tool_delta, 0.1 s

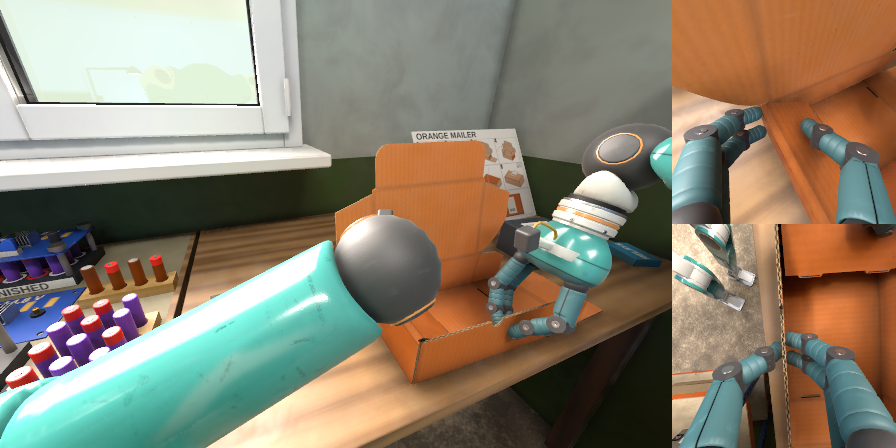R 239 266 266, -35 93 -10, -30 -1 95, 0, tips 0 -7 144, 12 7 145, -12 7 144. L 74 248 326, 17 64 75, 98 -2 -21, 39, tips 0 27 145, 12 -31 146, -12 -27 146. Base. Head 9 24. Camera 318, 0 40 92, 100 0 0

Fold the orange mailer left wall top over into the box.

R497498511501500500500t500521487i500485493m500485493 L496502505512497491504t500504501i500501501m500496501 B500500500
